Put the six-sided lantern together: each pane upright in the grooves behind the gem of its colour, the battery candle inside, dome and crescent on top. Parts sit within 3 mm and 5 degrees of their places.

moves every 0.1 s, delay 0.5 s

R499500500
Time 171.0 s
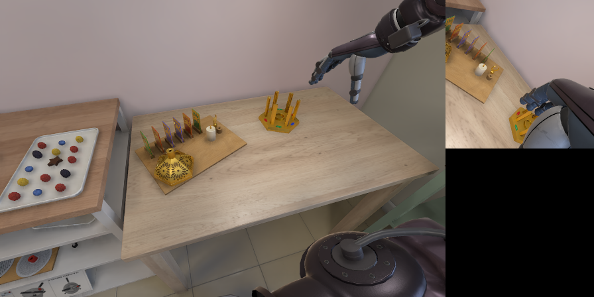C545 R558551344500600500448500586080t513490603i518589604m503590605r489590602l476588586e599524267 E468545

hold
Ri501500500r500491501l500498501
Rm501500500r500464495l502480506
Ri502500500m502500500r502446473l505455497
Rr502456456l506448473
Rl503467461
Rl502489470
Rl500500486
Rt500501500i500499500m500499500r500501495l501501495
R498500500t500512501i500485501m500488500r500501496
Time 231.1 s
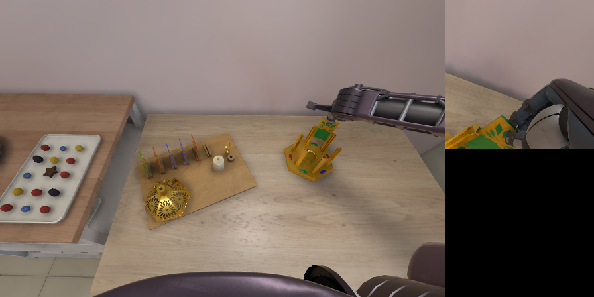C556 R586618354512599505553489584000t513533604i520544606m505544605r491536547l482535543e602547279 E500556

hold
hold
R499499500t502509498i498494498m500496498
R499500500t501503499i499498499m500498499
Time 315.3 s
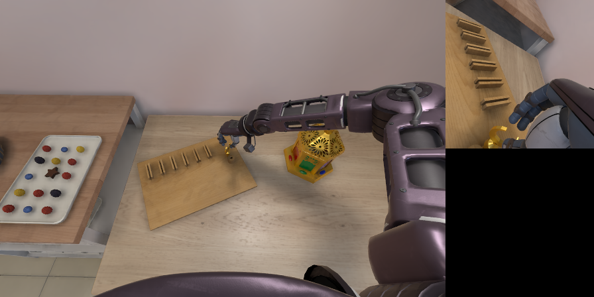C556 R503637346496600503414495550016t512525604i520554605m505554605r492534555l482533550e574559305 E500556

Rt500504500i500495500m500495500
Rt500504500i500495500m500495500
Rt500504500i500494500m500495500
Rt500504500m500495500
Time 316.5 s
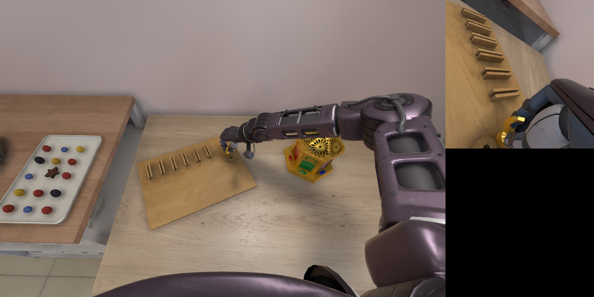C556 R504643346495600503414494550001t512532605i520545606m506545606r492534555l482533550e573563305 E500556

R525454498500517500500i499493497r500500498l500500498
R527455498500516500500e521475481
R529455498500516499500r500500498l500501498
R533459497500517499500
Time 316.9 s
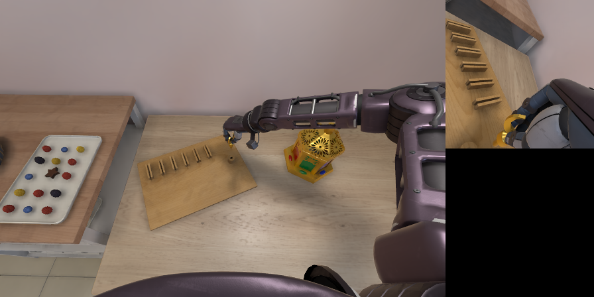C556 R507628346496600504419494558000t513533604i520544606m506545605r492534552l482534547e580556301 E500556

R538464497500518500500
R544472497499518500500i498494498r500501499l500501499
R548479497499518500500
R550488497500517499500
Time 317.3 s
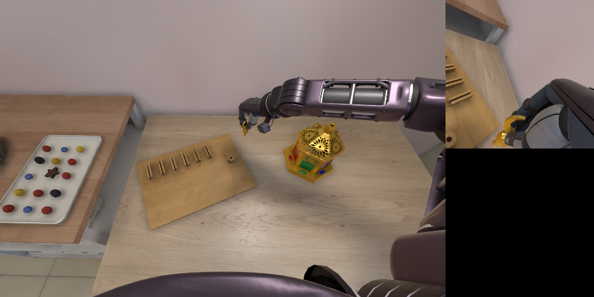C556 R520605345496600505439494579000t512532605i520544606m506545605r492534550l482534545e593544291 E500556

R551495497500516499500e518502469
R553498497500517499500t502513495r499501499
R552499497500517499500
R546501497500516499500
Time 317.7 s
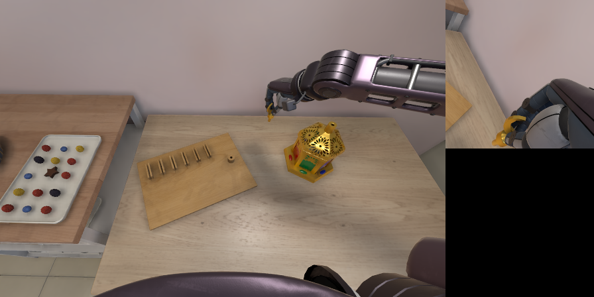C556 R538591344498600506462494592000t513532605i520544606m506545605r492534548l482535543e603541278 E500556

R540502497500516500500
R529504498500511500500
R518505499500505499500
R508503500
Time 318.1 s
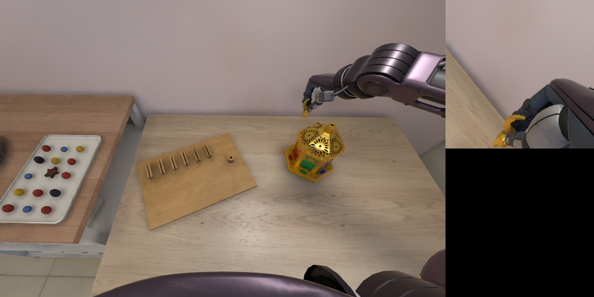C556 R561589343500600506487494599000t513533604i519544606m506545605r492535547l482536543e610543264 E500556

hold
hold
hold
R499504500501500501500
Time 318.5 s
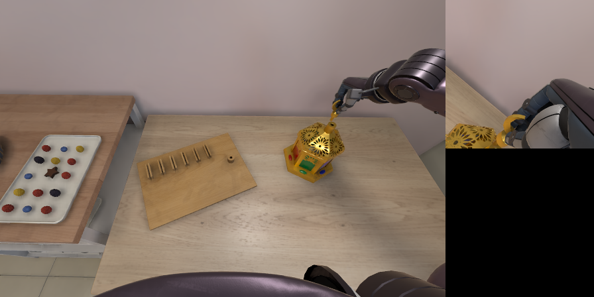C556 R576590342500600506505494600000t513533604i519544606m506545605r491535547l482536543e612545259 E500556

R499509500501501502500
R499510500
R499508500
R499507499
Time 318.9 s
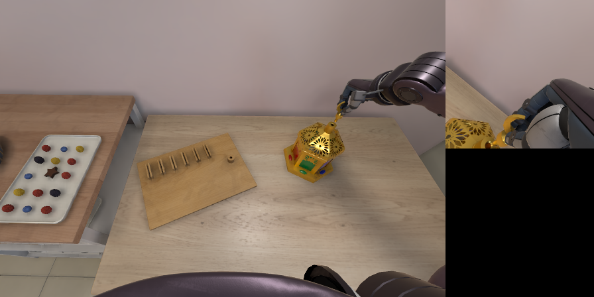C556 R579591342501600506507494600000t513533604i520544606m506545605r491535547l482536543e612546258 E500556

R499508499
R499509500
R499508500
R499504499
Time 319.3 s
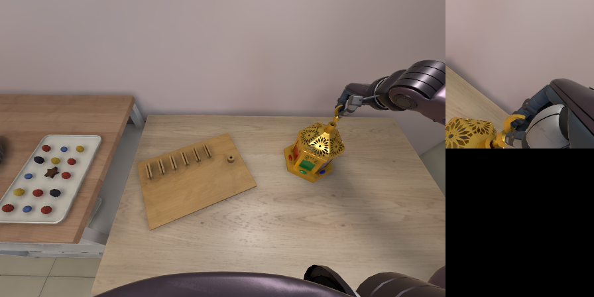C556 R579595342500600507508493599000t513533604i520544606m506545605r491535547l482536543e612547258 E500556

R499501499
hold
hold
R499500500t501509497i499495498m499495498r500501500
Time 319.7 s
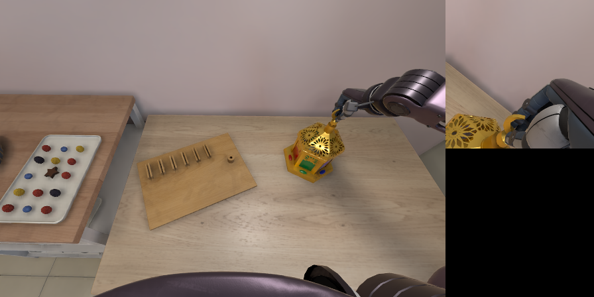C556 R579599342500600507508493599000t513533604i520544606m506545605r491535547l482536543e612548258 E500556

Rt500503499i500498499m500498499r500501500
R499500500t500499500i500501500m500501500r500499500
Rt500497500i500503500m500503500r500499500
Rt500495500i500505500m500505500
Rt500483500i500519500m500517500r500500503l500498502
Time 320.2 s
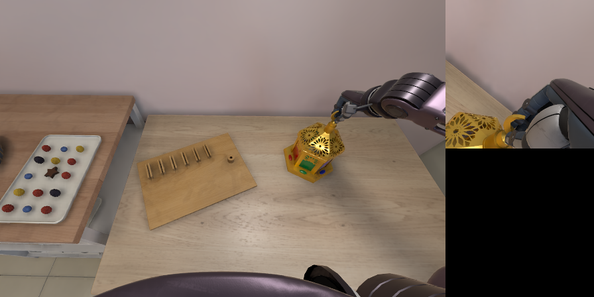C556 R579599342500600507508493599000t513533604i520544606m506545605r491535547l482536543e612548258 E500556

Rt500473500i500523500m500523500r500499503l500499502
Rt500466499i500533499m499533499r500499506l500499503
R498500499t500473498i500526498m499529499
Ri500517499l501498503
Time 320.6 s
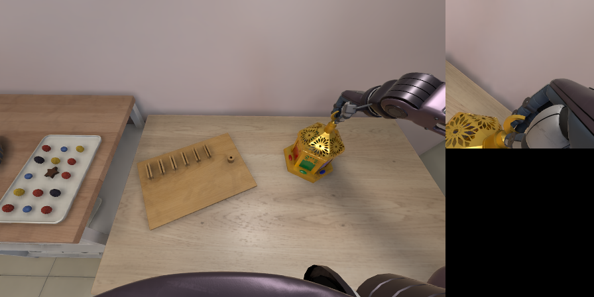C556 R579600342500600507508493599005t513529605i520547606m506548606r491535547l482536543e612548258 E500556

Ri500507499r500500502l501498503
R499497500i500504499r500500502l501499503
R499491500
R499484500
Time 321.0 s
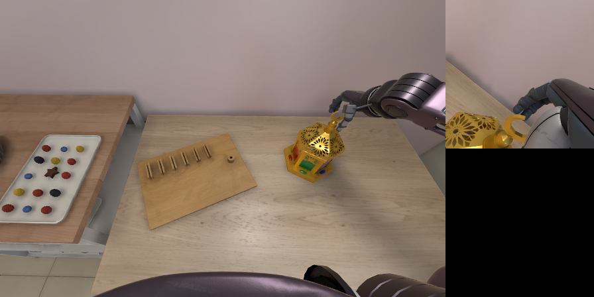C556 R579600342500600507508493599063t512500605i520576606m506576606r491534552l481534546e612548258 E500556

R499477499l500500501
R499471497e501492495
R499467492e502491491
R498470483
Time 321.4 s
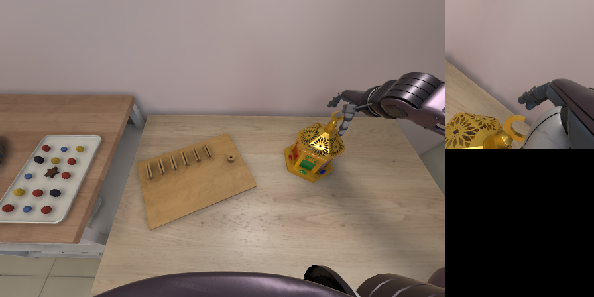C556 R579598342500600507508493599080t513490603i520589604m505589605r491534555l482532549e612548258 E500556

R496480469
R496490458
R497496453
R496499454
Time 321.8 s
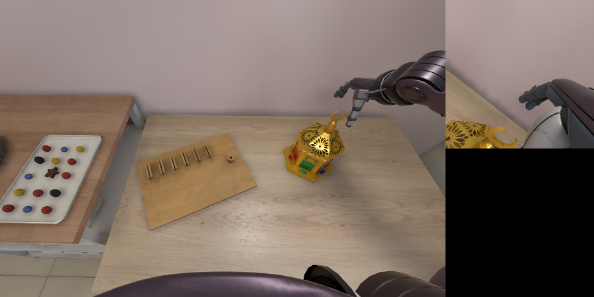C556 R579588341499600507508493599080t513490603i520590604m505589605r491534555l482532550e612546257 E500556

R496500458
R496501465
R497501474
R498500485
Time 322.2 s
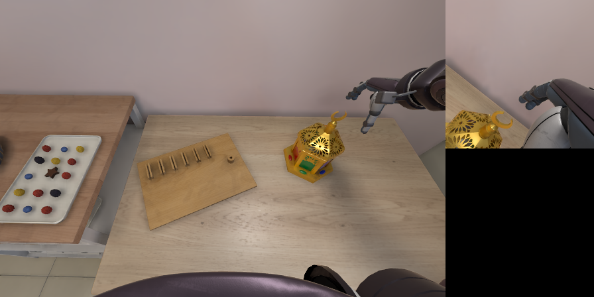C556 R578581327500600507508493599080t513490603i520590604m505589605r491534555l482532550e614547247 E500556

R498500494
hold
hold
hold
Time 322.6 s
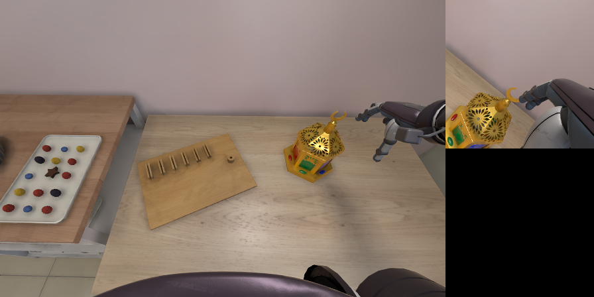C556 R576581310500600508508492599080t513490603i520590604m505589605r491534555l482532550e615554232 E500556

hold
hold
R499501501
hold
R499500501
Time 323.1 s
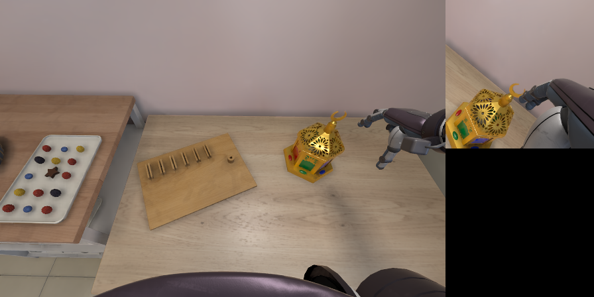C556 R576581307500600507508493599080t513490603i520590604m505589605r491534555l482532550e614556229 E500556

hold
hold
hold
hold
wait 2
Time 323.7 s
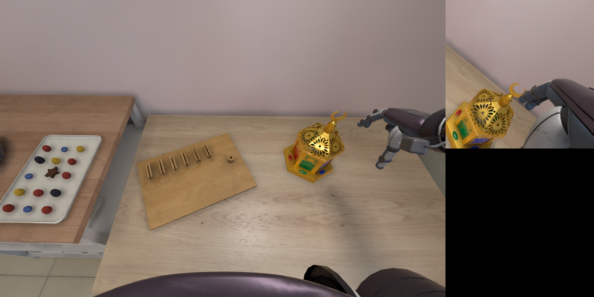C556 R576581307500600507508493599080t513490603i520590604m505589605r491534555l482532550e614556229 E500556

hold
hold
hold
hold
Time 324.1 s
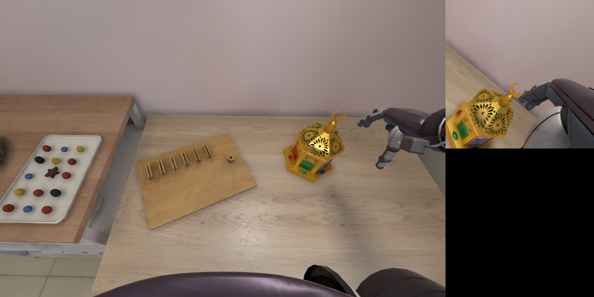C556 R576581307500600507508493599080t513490603i520590604m505589605r491534555l482532550e614556229 E500556

hold
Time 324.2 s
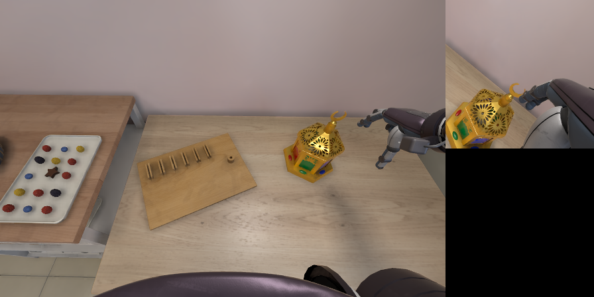C556 R576581307500600507508493599080t513490603i520590604m505589605r491534555l482532550e614556229 E500556

hold
hold
hold
hold
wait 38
done
